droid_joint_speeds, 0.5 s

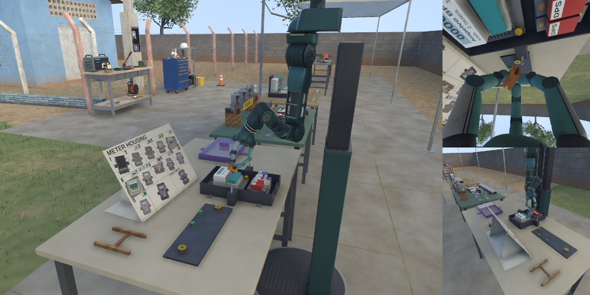R joints -64 -4 131 -34 -106 -76, 272 297 157, 16 53 -83, -73 63 26, 14, tips 0 -24 153, 9 5 148, -9 5 148. Torso joints 795. Base. Camera -73 1389 646, 33 -88 -34, -94 -35 0

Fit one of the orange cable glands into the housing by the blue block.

[0.02, 0.01, -0.01, 0.01, 0.01, -0.01, 1.00, 0.000, 0.000, 0.000, 0.000, 0.000, 0.000, 0.000, 0.000, 0.000, 0.000, -0.182, 0.000, 0.000]
